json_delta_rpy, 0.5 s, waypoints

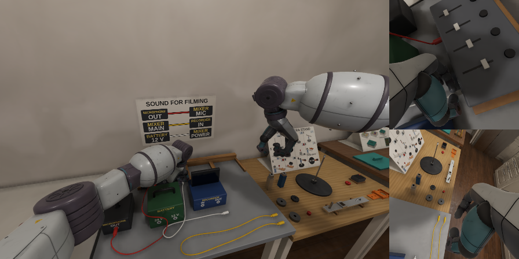R 610 -420 334, 6 25 -97, -25 -94 -26, 12, tips 24 35 134, 26 81 135, 9 54 93. L 862 -113 28, 13 -49 -86, 8 -86 50, 0, tips 25 -44 134, 30 -69 136, 9 -56 79. Base. Head -14 24. Camera 201 -22 665, 89 -21 -41, -23 -97 0

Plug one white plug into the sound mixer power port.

{"right": {"position": {"x": 0.6, "y": 0.0, "z": -0.3}, "grip": 0.11, "thumb": {"thumb_x": 0.0, "thumb_y": -0.1, "thumb_z": 0.0}, "index": {"index_x": 0.0, "index_y": -0.2, "index_z": 0.0}, "middle": {"middle_x": 0.0, "middle_y": 0.1, "middle_z": 0.2}}, "left": {"position": {"x": 12.7, "y": -0.5, "z": -0.1}, "rotation": {"roll": 0.0, "pitch": 0.0, "yaw": 1.2}, "thumb": {"thumb_x": 3.8, "thumb_y": -20.0, "thumb_z": -11.0}, "index": {"index_x": 2.1, "index_y": 19.5, "index_z": -13.5}, "middle": {"middle_x": 0.0, "middle_y": -0.1, "middle_z": 0.3}}}
